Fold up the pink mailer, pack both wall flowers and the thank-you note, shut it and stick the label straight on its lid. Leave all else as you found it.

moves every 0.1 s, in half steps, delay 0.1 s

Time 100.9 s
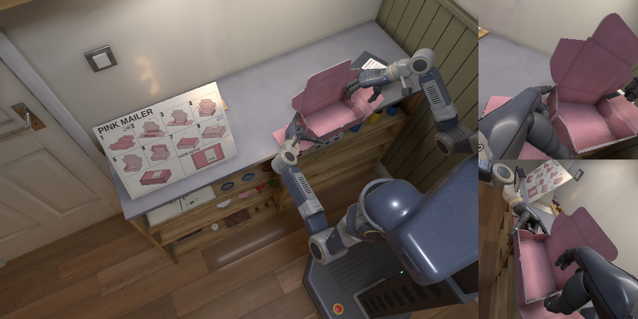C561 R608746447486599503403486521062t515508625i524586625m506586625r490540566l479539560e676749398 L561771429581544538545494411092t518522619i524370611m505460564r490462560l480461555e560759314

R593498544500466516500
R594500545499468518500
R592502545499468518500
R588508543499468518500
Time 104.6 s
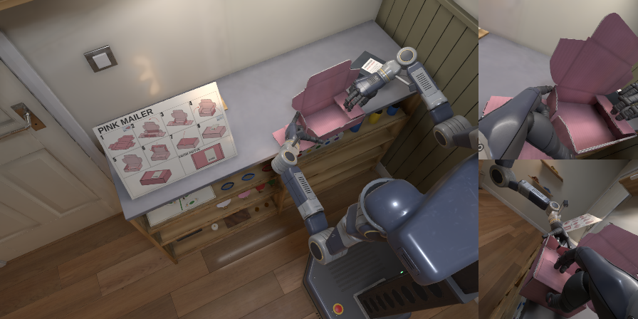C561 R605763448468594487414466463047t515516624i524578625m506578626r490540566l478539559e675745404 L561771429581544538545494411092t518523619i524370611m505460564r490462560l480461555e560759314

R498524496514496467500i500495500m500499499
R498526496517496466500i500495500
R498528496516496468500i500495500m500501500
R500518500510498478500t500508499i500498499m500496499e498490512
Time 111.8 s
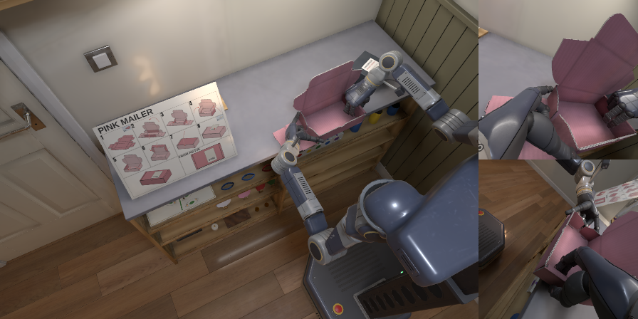C561 R608774450507600507411509456011t516530624i523556624m507556624r490543552l478542551e674742408 L562771429581544538545494411090t521520620i525371611m505460564r491462559l481463552e560759314

hold
hold
R511524501
hold
R511526501r499501503
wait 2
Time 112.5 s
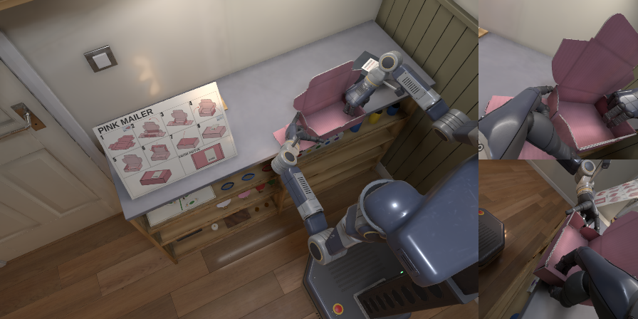C561 R607774450507599507411510456012t516530624i523557624m507557624r490543552l478542551e674742408 L562771429581544538545494411090t521520620i525371611m505460564r491462559l481463552e560759314

hold
R512506500493504500500t500493500i500509501m500509501r500500506l500500501
R513486498492508502500t499482499i500519501m500519501r500500510l501498505
R509468496491510504500t499476500i500526501m500526501r500499514l501499503
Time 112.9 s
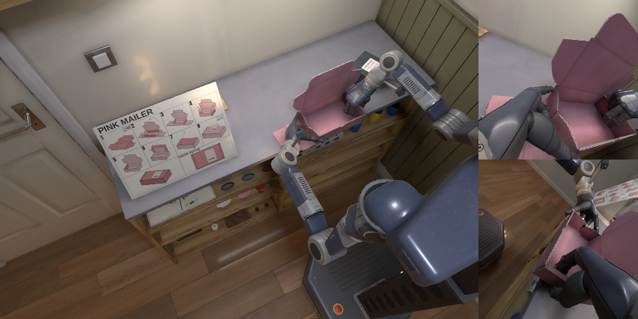C561 R608773450507600507411510456015t516529624i523559624m507559624r490543554l478542551e674742408 L562772429581544538545494411090t521520620i525371611m505460564r491463559l481463552e560759314

R507450492494512506500t499483500i500521500m500521501r500498512l501498505 Ll498499504
R508434486495514509500r500499505l500500503 Lt502498501l497499505
R509430484494518510500r500499500 Ll497499505
R506456490496512507500l500500502 Ll497498504
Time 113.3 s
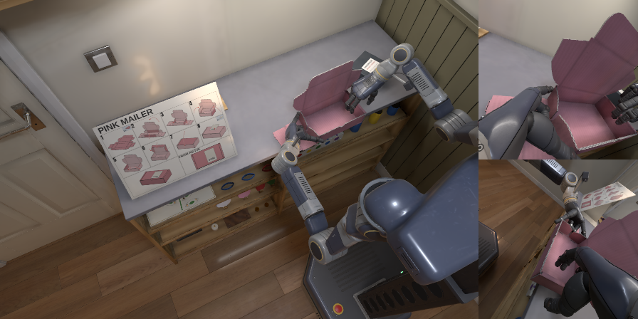C561 R610763448503600502407504464063t515507624i523585625m507585625r490541568l478540557e675742407 L562772429581544538545494411090t521521620i525371612m505460564r490463559l480463553e560760314

Rr500499499 Lt502499501l499498504
R500500500 Lt503499500
hold
Rl501500501 Lt500502499i501493494l501501499
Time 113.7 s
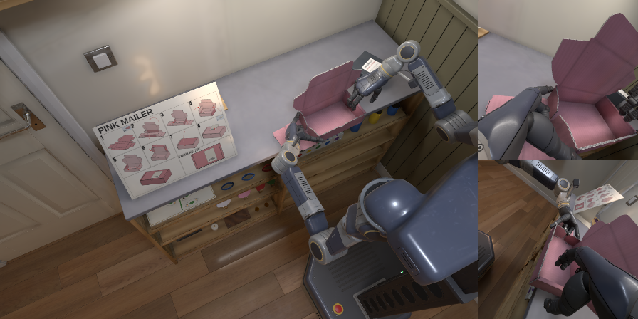C561 R610757447500600500405500469064t515507624i523586625m507586625r490540566l478540558e676742407 L562772429581544538546493411089t522520620i525371612m505460564r490462559l479462555e560759314

Lt498507497i502494495l503501498
Lt497510494i503494495l503501497
Rl500499500 Lt494509495i502494494l503500498
Lt498507496i501493493l502500500
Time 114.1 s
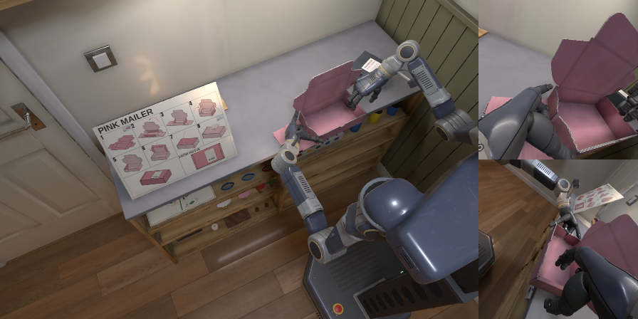C561 R610757447500600500405500469064t515507624i523586625m507586625r490540566l479540559e676742407 L561772430581544538545494411096t520528616i527365607m505460564r491463559l481463553e559759314

Lt500502499i500494493l500499502
Lt502503498i500495494l498499504
Ll497498504
Lt501502499l496498504
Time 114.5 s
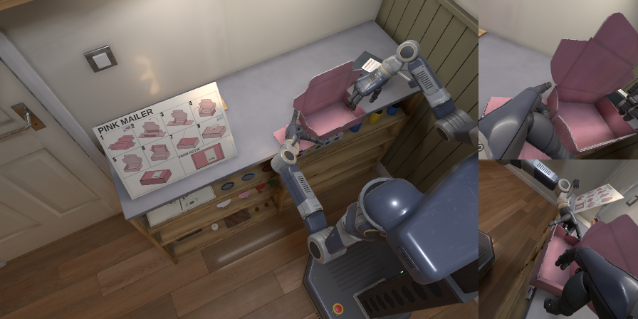C561 R610757447500600500405500469064t515507624i523586625m507586625r490540566l478539559e676742407 L562772429581544537544494411096t520530615i527361602m505460564r491462559l480462553e559759314

Ll497498504
L503512499l498499504
Ll500500504
Ll502500503
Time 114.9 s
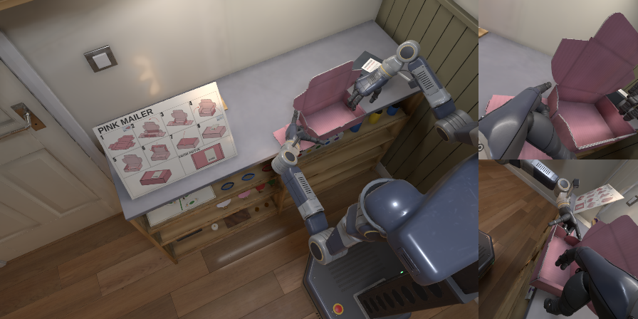C561 R610757447500600500405500469064t515507624i523586625m507586625r490540566l478539559e676742407 L562772429581544538545493411096t521528616i527361602m505460564r490462559l478462556e560759314

R498500499500502500500 L500510500l503501502
R488498493500516500500 L489500491499506502500l503501500
R478496485500528500500 L475490483499510511500l503501499
R476494482500534500500 L466484478498514520500l502500497e462490502
R476492482502536501500 L470486476497518526500i500496495l500499498e457486503
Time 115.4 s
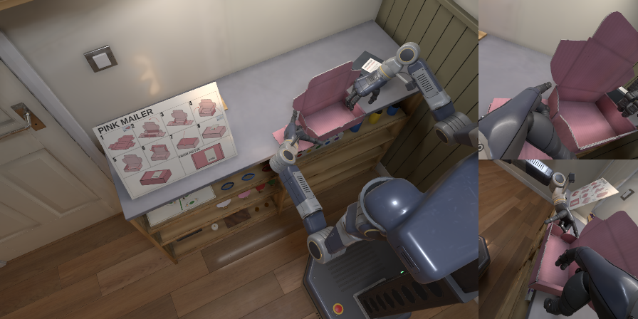C561 R608757446500600500402500479064t515507624i523586625m507586625r490540566l478539559e675744405 L559771428580548535542494410096t521528616i527361602m505460564r491463560l480463555e558759314

R477494484502534501500 L474492473496520528500i500495494l499499499e459486504
R478496485500534500500 L476496473496522528500t499503498e459486504
R478496490500534500500 L476496470496524528500i500495494l500500501
R479496493500534500500e496506491 L475496467495526525500i500496494
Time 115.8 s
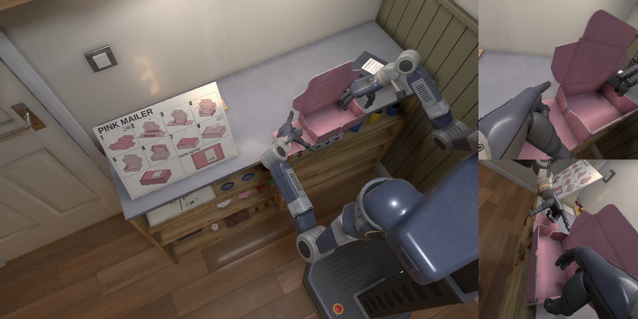C561 R603756443500600500400500506064t515507624i523586625m507586625r490540566l478539559e674748400 L553770422573565522530499405096t521529616i527358599m505460564r490462559l479462554e549756315

R481498496500536500500 L475498467495526525500
R483500502502536501500 L472498468497526526500i500498497
R480504502502534501500 L474498469498528524500i500497496
R476510502501532498500 L476498470498528524500
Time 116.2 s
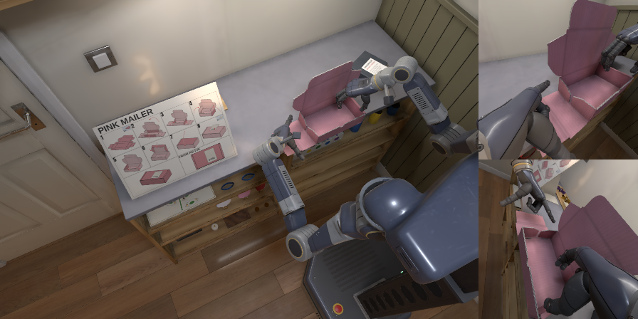C561 R598755442500600500405500533064t515507624i523586625m507586625r490540566l478539559e672749398 L546770414561579507511500401096t520531614i527357597m505460564r490463559l479462554e542753315

R465530501501530498500 L475498472500526525500
R455550498500526500500 L475498472504526525500i500499498
R459562495500516500500 L476500473506526526500
R469566494500508500500 L479502472507526525500
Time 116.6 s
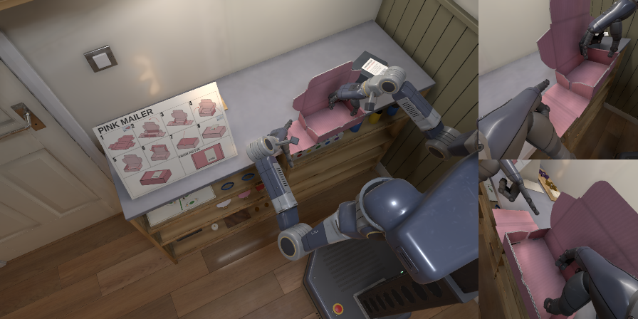C561 R590762443500600500415500553064t515507624i523586625m507586625r490540566l478539559e668751395 L540770408546589496490501401096t520531614i527355595m505460564r490463559l479462554e536749315

R484558496 L482504471509524524500i501497497
R497546498502500501500 L485506470514524524500
R503534499 L487510470517522523500i500498497e511506472
R505526499 L488512468520522521500i500502502
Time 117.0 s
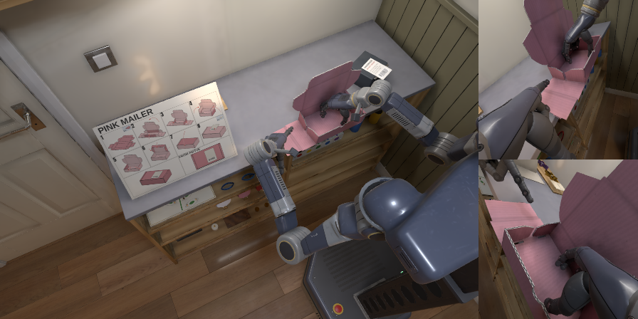C561 R585774442500600500417500556064t515507624i523586625m507586625r490540566l478539559e668753391 L534771402528596496471505404096t520531614i527355595m505460564r490463559l479462554e535749311

R505526499 L489518466521520519500
Rt500500501 L492522466522520517500
Ri501501501m499502501 L500530456520516514500
R506526497 L506540446518512508500
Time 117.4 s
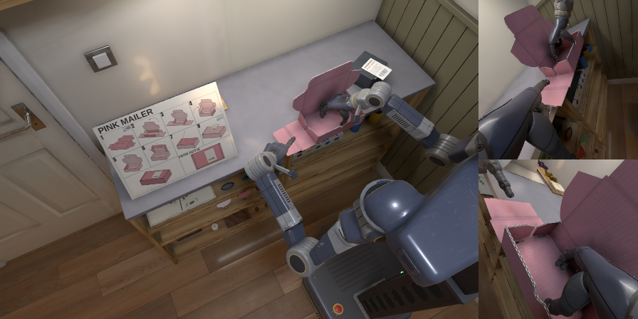C561 R585775443499600501417499556064t515506624i523586625m507585625r490540566l478539559e668753390 L531775394513599510455514412096t520531614i527356596m505460564r490463559l479462554e543753304

Rm499503501 L491554447522506499500
Ri501502500 L472566456522502490500
Rm500502501 L477572475516502488500
Ri500502500 L490568497510500494500
